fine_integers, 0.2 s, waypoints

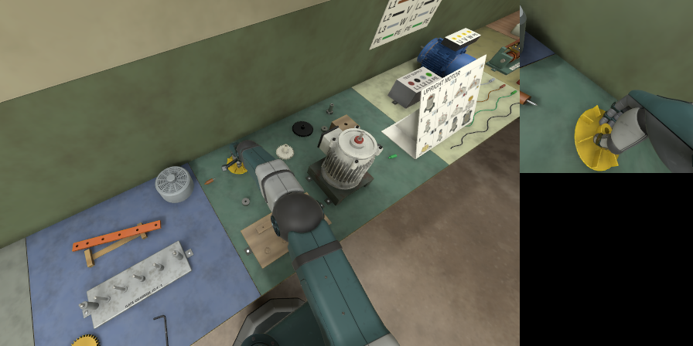R 193 755 800, 0 0 -100, 20 98 0, 17, tips 16 32 124, 21 63 125, 4 66 125. Base. Head 58 58. Camera -23 232 1609, 28 45 -85, 85 -53 0
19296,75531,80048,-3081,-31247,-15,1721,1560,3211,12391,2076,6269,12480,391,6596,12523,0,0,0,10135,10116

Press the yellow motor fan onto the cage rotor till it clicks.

19435,75402,81734,-3063,-31235,-20,209,1660,4406,12078,2032,5659,12289,422,6127,12368,11,0,-2,10125,10113
